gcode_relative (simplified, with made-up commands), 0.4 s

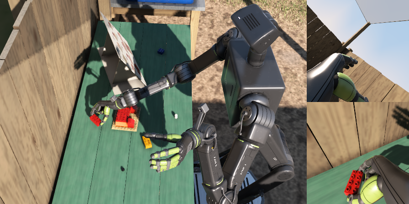R 689 -131 48, 51 46 -73, 67 -75 0, 39, tips 15 9 125, 15 81 125, 6 44 63, -10 41 57, -21 41 51. L 433 445 622, 98 9 16, 14 -92 -35, 96, tips 15 12 123, 21 -106 124, 4 -106 125, -13 -107 122, -28 -104 102. Base. Camera 457 1074 1512, -3 -67 -74, -100 3 2

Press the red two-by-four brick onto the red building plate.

T1 G91 G1 X-28.8 Y-10.6 Z31.5 A-0.4 B-0.4 C-13.4 S24.0
T1 M100 (ring) 0.4 1.7 -0.8
T1 M100 (little) -0.3 1.0 -0.8
